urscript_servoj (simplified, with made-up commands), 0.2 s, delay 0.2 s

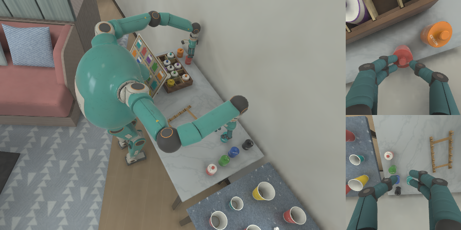R joints 88 115 -68 97 110 -99 -85, 334 -542 1108, -1 0 -100, 0 100 0, 25, tips 0 -21 145, 12 20 147, -12 20 147. L joints 98 33 -102 39 -66 73 89, 634 199 867, 0 1 -100, 40 92 1, 24, tips 0 21 145, 12 -20 146, -12 -20 146. Torso joints 473. Base. Camera -145 -795 1970, 31 43 -85, 88 -46 9
right: servoj([1.5361, 2.0063, -1.1903, 1.6906, 1.9191, -1.7249, -1.4763])
right: rq_move(205)
right: set_thumb([0.000, -0.021, 0.145])
right: set_index([0.012, 0.020, 0.147])
right: set_middle([-0.012, 0.020, 0.147])
left: servoj([1.7031, 0.5728, -1.7850, 0.6836, -1.1549, 1.2771, 1.5571])
left: rq_move(206)
left: set_thumb([0.000, 0.021, 0.145])
left: set_index([0.012, -0.020, 0.146])
left: set_middle([-0.012, -0.020, 0.146])
set_torso([0.473])
set_base([0.000, 0.000, 0.0000])

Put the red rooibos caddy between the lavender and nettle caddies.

right: set_thumb([0.000, -0.022, 0.145])
right: set_index([0.012, 0.021, 0.147])
right: set_middle([-0.012, 0.021, 0.147])
left: servoj([1.6858, 0.5584, -1.7850, 0.6635, -1.1576, 1.2655, 1.5493])
left: rq_move(234)
left: set_thumb([0.000, 0.013, 0.145])
left: set_index([0.012, -0.014, 0.146])
left: set_middle([-0.012, -0.013, 0.146])
